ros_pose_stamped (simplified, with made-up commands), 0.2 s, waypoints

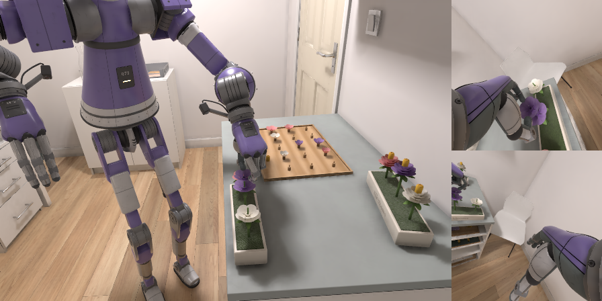R 379 -302 273, 0 0 -100, 100 0 0, 96, tips 15 -12 123, 21 106 124, 4 106 125, -13 107 122. L 548 82 153, 1 0 -100, -95 30 -1, 21, tips 16 -22 106, 17 -72 107, 7 -44 68, -10 -41 60. Base. Camera 994 -301 542, -72 52 -47, 61 79 -6
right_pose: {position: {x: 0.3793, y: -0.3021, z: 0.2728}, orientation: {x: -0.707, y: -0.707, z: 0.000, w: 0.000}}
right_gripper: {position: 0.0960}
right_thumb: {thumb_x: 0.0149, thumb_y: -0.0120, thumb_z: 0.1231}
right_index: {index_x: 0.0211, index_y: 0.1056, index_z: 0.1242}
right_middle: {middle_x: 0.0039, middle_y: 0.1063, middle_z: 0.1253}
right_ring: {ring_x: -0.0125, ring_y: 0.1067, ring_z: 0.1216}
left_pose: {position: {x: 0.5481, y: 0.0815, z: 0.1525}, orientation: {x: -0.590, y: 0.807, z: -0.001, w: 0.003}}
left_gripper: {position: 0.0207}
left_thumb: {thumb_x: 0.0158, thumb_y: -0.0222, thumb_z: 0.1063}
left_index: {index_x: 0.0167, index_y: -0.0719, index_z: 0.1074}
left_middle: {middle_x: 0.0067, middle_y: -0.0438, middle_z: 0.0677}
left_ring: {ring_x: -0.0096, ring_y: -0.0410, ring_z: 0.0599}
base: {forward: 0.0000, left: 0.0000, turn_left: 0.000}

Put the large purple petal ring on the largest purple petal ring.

right_pose: {position: {x: 0.3792, y: -0.3020, z: 0.2729}, orientation: {x: -0.707, y: -0.707, z: 0.000, w: 0.000}}
left_pose: {position: {x: 0.5481, y: 0.0815, z: 0.1475}, orientation: {x: -0.590, y: 0.807, z: -0.001, w: 0.003}}
left_gripper: {position: 0.0057}
left_thumb: {thumb_x: 0.0157, thumb_y: -0.0252, thumb_z: 0.1054}
left_index: {index_x: 0.0169, index_y: -0.0689, index_z: 0.1064}
left_middle: {middle_x: 0.0067, middle_y: -0.0438, middle_z: 0.0683}
left_ring: {ring_x: -0.0096, ring_y: -0.0410, ring_z: 0.0598}
